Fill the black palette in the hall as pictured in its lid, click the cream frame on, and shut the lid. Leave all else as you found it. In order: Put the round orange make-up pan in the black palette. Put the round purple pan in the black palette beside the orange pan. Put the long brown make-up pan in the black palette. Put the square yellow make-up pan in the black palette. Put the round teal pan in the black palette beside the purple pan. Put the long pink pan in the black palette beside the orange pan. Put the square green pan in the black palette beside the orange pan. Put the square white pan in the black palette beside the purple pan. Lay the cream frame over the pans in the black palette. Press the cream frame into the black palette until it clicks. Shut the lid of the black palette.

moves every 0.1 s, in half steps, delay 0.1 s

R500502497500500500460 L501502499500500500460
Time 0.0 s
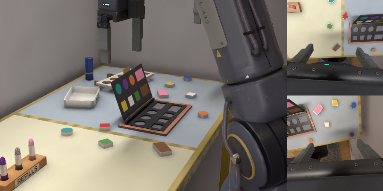C520 R545558570500600500551500586110e599494514 L488563483500600500551500586110e518495412

R504506498500500500460 L507506501500500500460
R507514501500498500460 L516512509500498500460
R517524505 L533524523500496500460
R523538511500496500460 L548536537500496500460
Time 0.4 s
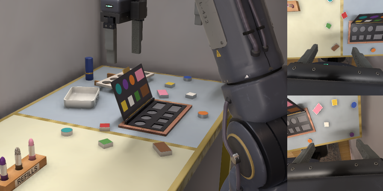C520 R546561571500600500550500587092e599494514 L491565486500600500550500587073e519495414

R532552516501494501460 L564548549500496500471
R536562517501494501466 L574554556500496500500
R542570520500494500500 L580558561501494501500
R543574521 L580558561501494501500
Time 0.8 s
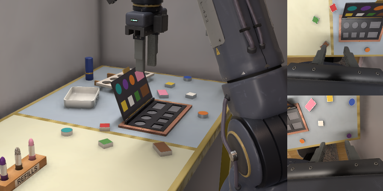C520 R553573575500600500547500588043e600495516 L506575497500600500547500588044e522497424

R543576521501496499500 L580560561501494499500
R544576520503494500500 L580560561501496499500
R543574521501494501500 L577558561503496500500
R543576521500494500500 L577558561501494501500
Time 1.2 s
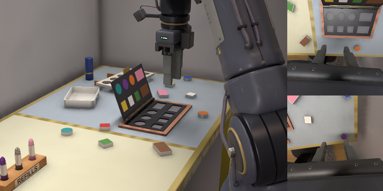C520 R562588580500600500543500590043e598497520 L522587511500600500544500590044e528502438

R537576519 L577562558500494500500
R532576513500494500500 L575564557500496500500
R523568508 L565568550501496499500
R511552505501496501500 L546568535503496500500
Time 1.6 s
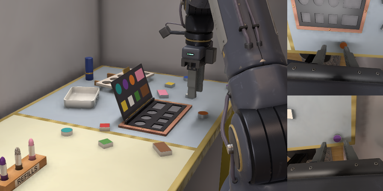C520 R569604584500600499540501592043e594501526 L537600523500600499540501592044e535511452

R504536501 L526558519503496500500
R501524499501498499500 L513540507
R500514497501498499500 L503520500
hold
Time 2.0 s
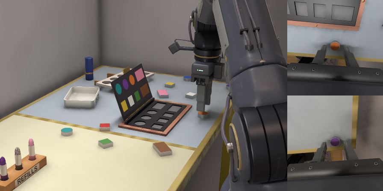C520 R569609584500600500539500592043e593502529 L540609526500600500539500592044e537515457

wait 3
L500502497
hold
R501500496 L501502496
L501502496
hold
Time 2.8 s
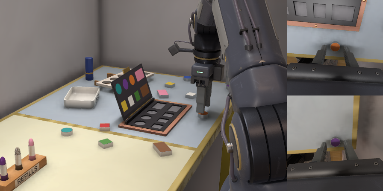C520 R569609584500600500538500592043e593502528 L540609525500600500539500592044e537515456

hold
L500508497
L501516496500500500493
L501520496
L501520499
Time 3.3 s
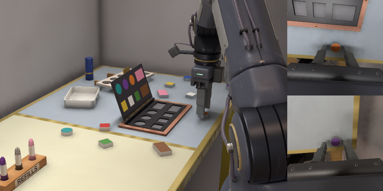C520 R569609584500600500538500592043e593502528 L540611525500600500539500592044e537516457

L501514499
L501508499
hold
L500502497500500500487
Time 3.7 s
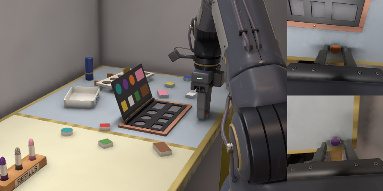C520 R569609584500600500538500592043e593502528 L540614525500600500539500592037e537517458

hold
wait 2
L501500499500500500496
L500490497
L496478499
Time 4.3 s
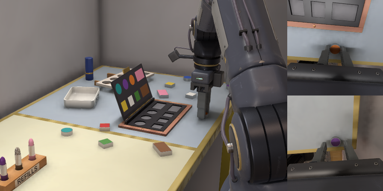C520 R569609584500600500538500592043e593502528 L540613525500600500539500592026e537517458

L483468501
L466464501
L438474502
L415486505
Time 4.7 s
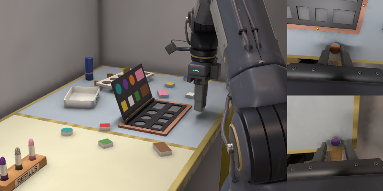C520 R569609584500600500538500592043e593502528 L536607526500600500539500592026e534515456

L401496506
L398500506
L407508506
L419514504
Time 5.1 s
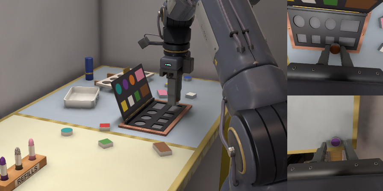C520 R569609584500600500538500592043e593502528 L516606528500600500539500592026e524519456

L451518503
L476520499
L493518499
L497512497
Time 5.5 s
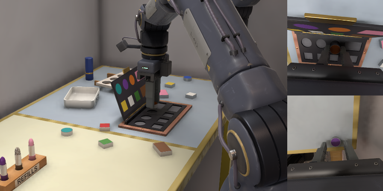C520 R569609584500600500538500592043e593502528 L506609528500600500539500592026e520523457

L500506497
hold
hold
hold
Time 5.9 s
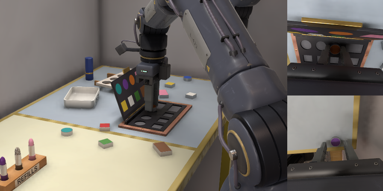C520 R569609584500600500538500592043e593502528 L506610528500600500539500592026e520523458

R501510499 L504504498
R501516499500500500493 L504508498
R501520499 L504512498
R501518499 L503512497
R501514499 L500510497
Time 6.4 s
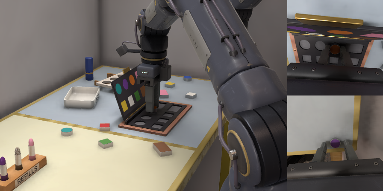C520 R569612584500600500539500592043e592503530 L507612528500600500539500592026e520523458

R500508497 L500508497
R500504497
hold
hold
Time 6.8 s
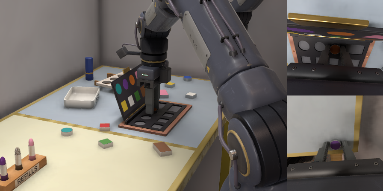C520 R569614584500600500538500592036e591504531 L506613528500600500539500592026e520524458

R501500499500500500487 L501502499500500500510
L501502499500500500503
hold
L500502497
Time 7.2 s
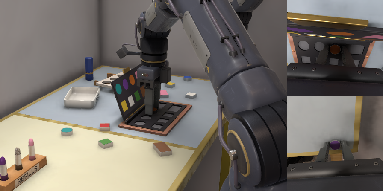C520 R569614584500600500539500592027e591504531 L507613528500600500539500592036e520524458

hold
hold
R500498497500500500496 L501498499
R498488496 L501488499
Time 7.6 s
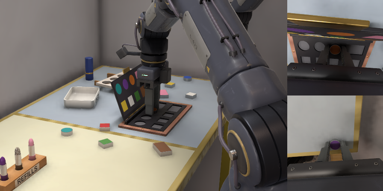C520 R569614584500600500539500592027e592504531 L506613528500600500539500592029e520524458

R493476490 L503478497
R475468474 L501476496
R456470453 L501478493500498500534
R436478434 L499478483500492500500
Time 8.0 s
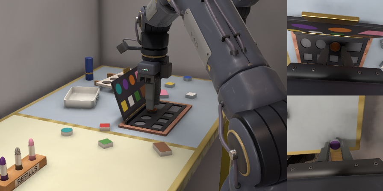C520 R564608579500600500539500592027e593501526 L507608528500600500538500592029e521522457

R424488423 L502476469500486500500
R418494418 L504480449500478500500
R418496418 L506488435500474500500
R418498418 L507496422500472500500
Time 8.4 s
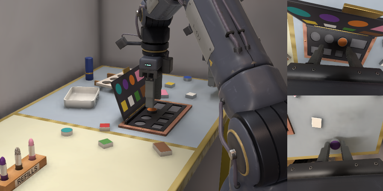C520 R548606563500600500539500592027e590498521 L507604519500600500525500597063e522514450

R418500418 L509498418500474500500
R418502418 L507498416500474500500
R418502418 L507500416500472500500
R420502419 L507502416500472500500
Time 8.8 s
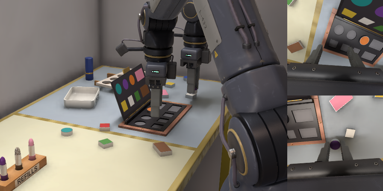C520 R534606549501600500539500592027e585498519 L509603505500600500509500600063e523506441

R417502416 L509502415500472500500
R418502418 L507502416500474500500
R421504420 L507504419500474500500
R424506423 L506510423500474500500
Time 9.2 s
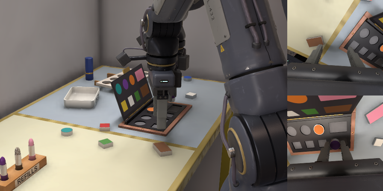C520 R515606530501600500539500592027e572499514 L510604486500600501487499599063e526497427

R428512427 L506514429499474499500
R449516449 L506520450499476499500
R469520468 L505524469499478501500
R487518485 L502522486499486501500
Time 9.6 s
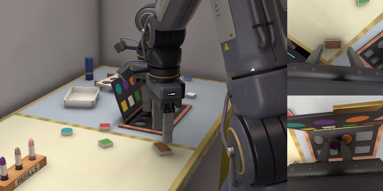C520 R503609519501600500538500592027e562502510 L511607475500600500469500595063e528495423

R497512494 L501518496500492500500
hold
R501504501 L501506499
hold
